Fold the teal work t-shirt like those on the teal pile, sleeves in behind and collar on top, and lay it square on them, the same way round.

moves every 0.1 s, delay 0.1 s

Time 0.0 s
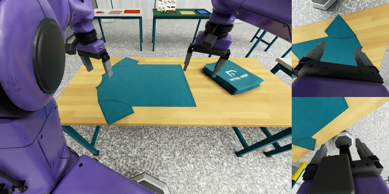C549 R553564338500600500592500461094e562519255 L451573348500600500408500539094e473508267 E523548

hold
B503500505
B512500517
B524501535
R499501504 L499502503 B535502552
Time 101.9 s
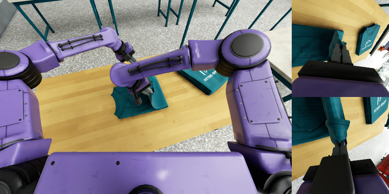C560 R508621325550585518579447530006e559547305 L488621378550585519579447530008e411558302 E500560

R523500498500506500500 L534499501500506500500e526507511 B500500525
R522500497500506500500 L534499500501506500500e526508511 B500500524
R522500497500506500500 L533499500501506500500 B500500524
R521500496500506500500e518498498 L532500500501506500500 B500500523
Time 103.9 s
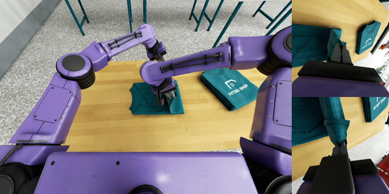C560 R535621319553585505585447508006e582542300 L530621376552585505585447508008e448566309 E500560

R504500498500502500500 L507500498500501500500
R503500499 L505500499500501500500
R503500499e504502500 L504500499
Re503503500
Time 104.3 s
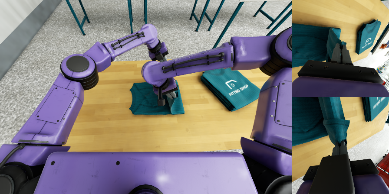C560 R537621319553585504585447506006e583541300 L532621375552585504585448507008e450566308 E500560

hold
hold
hold
hold
hold
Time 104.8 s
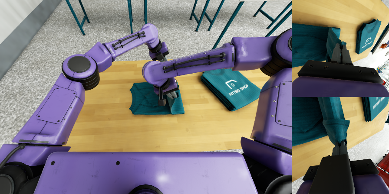C560 R537621319553585504585447506006e584542300 L533621375552585504585448507008e451567308 E500560

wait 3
R494505499 L494505500
R489510499 L489510499
R482516499500500499500 L483516499500500499500
R479519500 L479519499
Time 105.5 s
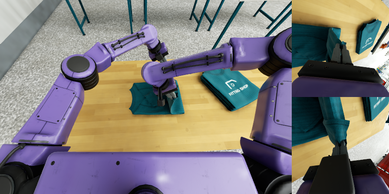C560 R536622319553585504585447506006e582542301 L532622375552585504585448507008e450567309 E500560

R475522499e473515512 L476522500500501498500
R474523499500501499500e471518512 L474524499
R472526498500501499500 L473526499500501498500
R471527498 L472528499
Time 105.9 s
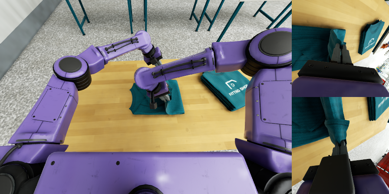C560 R529629319554584504584446506006e574546304 L525629375554584504584446506008e442569309 E500560

R470529498500500499500 L470529499500501498500
R469530499501500499500e464525507 L470530499
R469531499501500498500 L470531498500501498500
R469532499 L470531499500500498500
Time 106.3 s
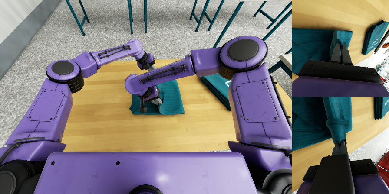C560 R519638318555583503583445506006e562553307 L515638375555583503583445505008e434573309 E500560

R470531499500500498500 L471531499500500498500
R470531498e466529499 L472531499500500498500
R471529498500500498500e468530497 L473530499
R473529498e470528495 L474529499500500498500
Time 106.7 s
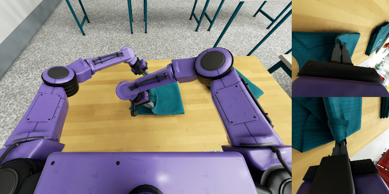C560 R509649318558582503582442505006e549562308 L506648374557582503582443505008e427579308 E500560

R476527499e471526494 L477527499
R478525499501499499500e473524492 L479525499500500498500e492510497
R480521500 L482521499e491516494
R483518499501500499500 L484518500501500498500e491515495
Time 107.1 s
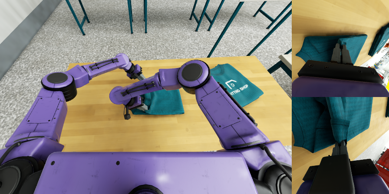C560 R501658317559581503581441505006e540571306 L498658374559581503581441505008e423584306 E500560

R489512500500500499500 L489512499e492514496
hold
hold
hold
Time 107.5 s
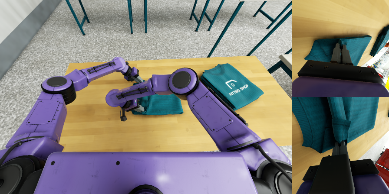C560 R496662317560580503579440505006e534576303 L494662374560580504580440505008e421588305 E500560

hold
L500500500
hold
hold
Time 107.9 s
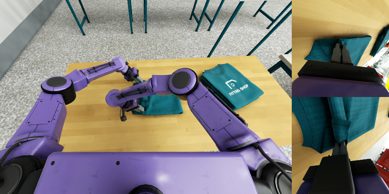C560 R496663317560580504580440505006e534576303 L493662374560580504580440505008e420588305 E500560

R499502500 L499502500
R498503499500500500511e500506499 L499503500500500500509
R498504499e500506499
Re502506500 L499502500
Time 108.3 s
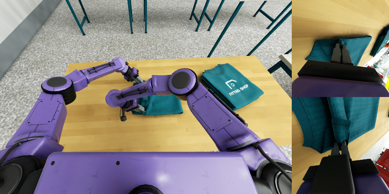C560 R496663317560580504580440505017e534577303 L493663374560580504580440505010e420588305 E500560

R500501500
R500500500500500500509 L499501500500500500509
L500500500
L499500500
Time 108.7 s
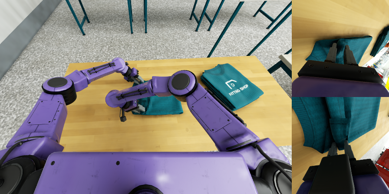C560 R496664317560580503580440505026e534578303 L493664374560580504580440505026e421588305 E500560

R496500500500500501500 L496500499500500501500
R492500500500500503500 L492500499500500503500
R488500499500500504500 L488500499499500505500
R485500499500500506503 L486500499499500506503
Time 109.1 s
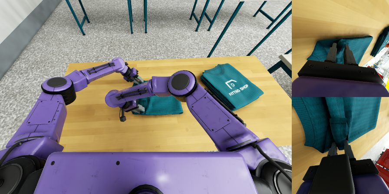C560 R495664317559580503580440505026e534578303 L492664374559580504580440505026e420588305 E500560

R484500499500500507500 L484500499499500507500
R483500499500500508500 L483500499500500508500
R483500499500500509500 L483499499500500509500
R484499498499500510500e508502503 L484498499500500510500
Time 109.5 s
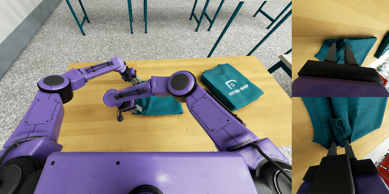C560 R490664317554584503584446505029e533578303 L487664374553584503584446505029e419585305 E500560

R485497498499500512500 L485496498499500511500
R486494499499500513500 L486494499499500512500
R488491499499500513500 L488491499499500513500
R489489500499500512500 L490489499499500513500
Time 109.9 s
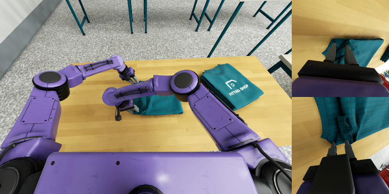C560 R484663316543590502590457506029e536578304 L482663373543590503590457505029e418581305 E500560

R491489499499500511500 L492488500499500512500
R493490499500500510500 L493490499499500510500
R496493499500500507500
hold
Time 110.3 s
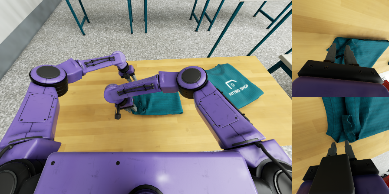C560 R481660316531595502595469506029e541576306 L479660373530595502595470506029e421575307 E500560

L499499500500500501500
hold
hold
hold
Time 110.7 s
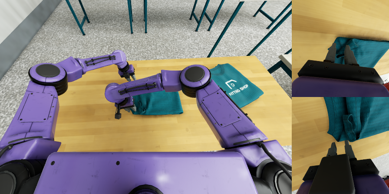C560 R481659316527596502596472506029e543575307 L478659373528596502596472506029e421574307 E500560

R506498501500500502497e511503503 L506498499500500503497
R512496503499500504496 L511496497500500505496
R518495505499500507500 L517494496500500507500
R522494506499500508497 L521494496499500508497
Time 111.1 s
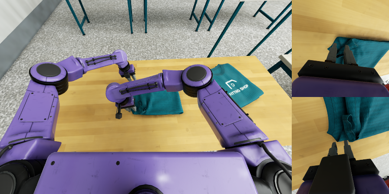C560 R482658317526597502596474506025e546576307 L479658373526597502596474506025e423573307 E500560

R525495506500500509500 L524495495499500509500
R526496506500500509500 L525496495499500510500
R527498506499500510500e548503501 L526497494500500510500
R528499507499500510494e548506499 L528498494500500510494e534499503
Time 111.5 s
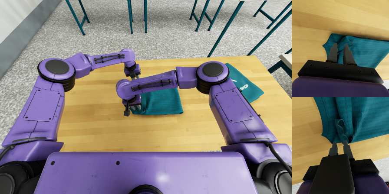C560 R489656319517599501598483506022e559574309 L486656371516599501598484506022e431570309 E500560

R530502508499500509500e549508496 L531501493500500509500e536503502
R532505509499500509497e547508493 L534504492499500509497e539509500
R531508509499500508500e545509491 L534508492499500508500
R529511509499500508500e542512489 L532511492499500508500
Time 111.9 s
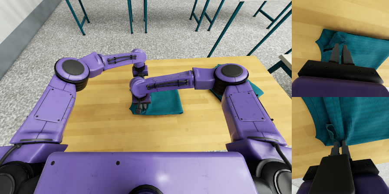C560 R499657321506600501600494506013e574576309 L496657369506600500600494506013e442571309 E500560

R523513507500500506500 L525512494500500507500
R517514505500500505500 L518513496500500505500
R510514502500500503500 L510513498500500503500
R505514501500500502500 L505514499500500502500
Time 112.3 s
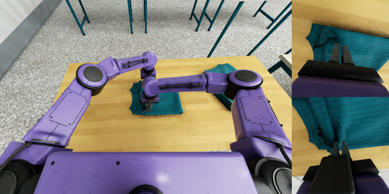C560 R507661324497600500600502506013e586580305 L505660367497600500600503506013e455576308 E500560

R502514500 L502514500
R501513500500500501500 L502514500
R501513500 L501513500
R501512500 L501512500
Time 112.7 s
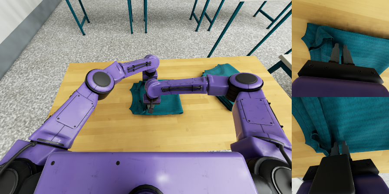C560 R509665324496600500600504506013e588582305 L507665367495600499600505506013e460581306 E500560

R500511500 L500510500
R500509500500500500497 L500509500500500501497
L500506500
R500503500
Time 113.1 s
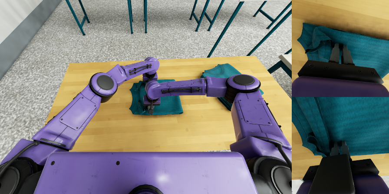C560 R509669324495600500600505506010e587584304 L507669367495600499600505506010e462584305 E500560

hold
hold
hold
R500500500500500500503 L500500500500500500503
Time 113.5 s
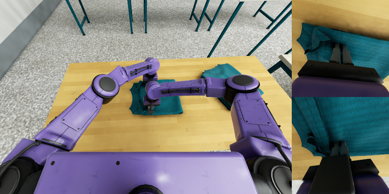C560 R509670324495600500600505506010e587584305 L507669367494600499600506506010e463585305 E500560

hold
L500500500500500500497
R500501500500500500497
Re501504499
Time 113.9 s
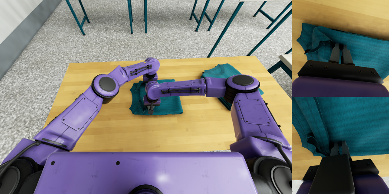C560 R509670324495600500600505506013e587584305 L507669367494600499600506506009e463585304 E500560

hold
hold
hold
hold
L500501500500500500503
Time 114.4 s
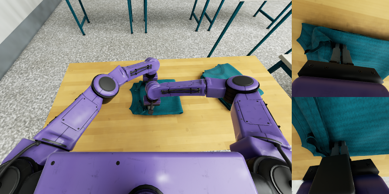C560 R509670324495600500600505506010e587585304 L507669367494600499600506506009e463584305 E500560

R500500500500500500503
hold
R500500500500500500497 L500500500
hold
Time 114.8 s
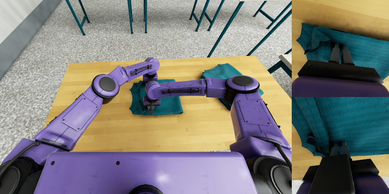C560 R509669324495600500600505506013e587585304 L507669367494600499600506506012e463585304 E500560

hold
hold
hold
R498501500500500501511 L498500500500500501508
R496501500500500502519 L496501500500500501516
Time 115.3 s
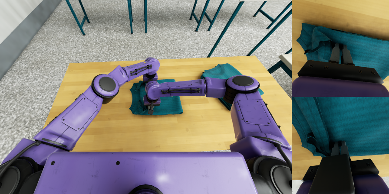C560 R509669324495600500600505506012e587585304 L507669367494600499600506506012e463585305 E500560

R494501499 L494501500
R494501499500500502508 L494501500500500501508
R493501499 L493500500
R493501500500500501508 L493500499500500501508
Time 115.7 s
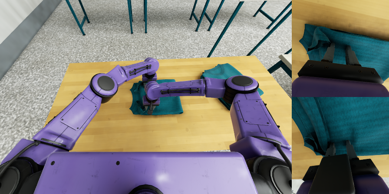C560 R507669324493600500600507506036e587585304 L505669367493600499600507506036e461584305 E500560

R493500500 L493500500
R494501500499500500508 L494500500500500500508
R493501500 L494500500
R493501500500500500508 L494500500500500500508
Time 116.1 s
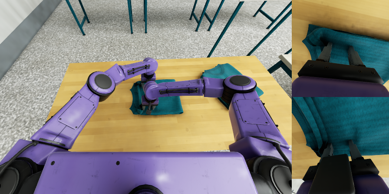C560 R505669324493600500600507506052e585585305 L503669367493600500600507506052e459583306 E500560

R493500499 L493500499
R494500499500500500508 L493500500500500500508
R493501499 L493500500
R493501500499500501508 L494500500500500500508
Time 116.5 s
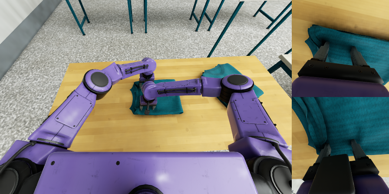C560 R503669324494600500600506507068e583585306 L501669367493600500600507506068e457581307 E500560

R493501500 L494500500
R494500499500500501508 L494500499500500500508
R493500499e496504500 L494500499
R493501499500500500508 L493500500500500500508
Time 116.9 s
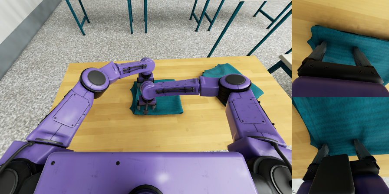C560 R501669324493600500600507507085e582585306 L499669367493600500600507506085e454580307 E500560

R493501499 L493500500
R494501500 L493500500
R495500500
hold
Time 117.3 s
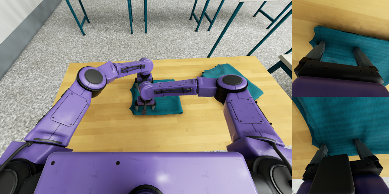C560 R499669324494600500600506507093e580586306 L497669366494600500600506506093e452579308 E500560

L499500500
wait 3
R499499500 L500498500
R499496500 L500496500
R500492500 L500492500
